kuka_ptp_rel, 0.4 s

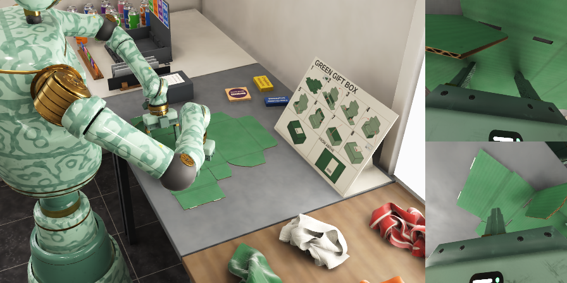R joints 52 34 -74 101 89 -105 49, 406 -145 879, 0 2 -100, -72 69 1, 0. L joints 72 31 -109 97 85 -56 -4, 387 84 837, 0 -28 -96, 100 -1 0, 86. Torso joints 411. Base. Camera -75 -1302 1903, 34 73 -59, 90 -43 -1

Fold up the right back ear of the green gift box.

R: PTP_REL {A1 1.11, A2 -1.58, A3 1.67, A4 -7.05, A5 0.23, A6 1.56, A7 9.47}
L: GRIP(85.6)
